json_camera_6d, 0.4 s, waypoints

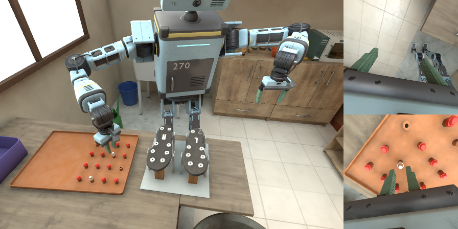R -291 164 910, -3 77 63, -55 52 -65, 25. L 483 -70 937, -1 78 62, -100 -1 -1, 100. Base. Camera 768, 1 -78 -62
{"right": {"position": [-0.291, 0.164, 0.910], "rotation": [0.834, 0.365, -0.414, -0.551, 0.517, -0.655], "gripper": 0.025}, "left": {"position": [0.483, -0.070, 0.937], "rotation": [0.001, 0.623, -0.782, -1.000, -0.005, -0.005], "gripper": 0.100}, "base": [0.000, 0.000, 0.000]}

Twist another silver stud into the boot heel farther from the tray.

{"right": {"position": [-0.290, 0.192, 0.932], "rotation": [0.834, 0.368, -0.412, -0.551, 0.511, -0.660], "gripper": 0.025}, "left": {"position": [0.483, -0.070, 0.937], "rotation": [0.001, 0.624, -0.782, -1.000, -0.005, -0.005], "gripper": 0.100}, "base": [0.000, 0.000, 0.000]}
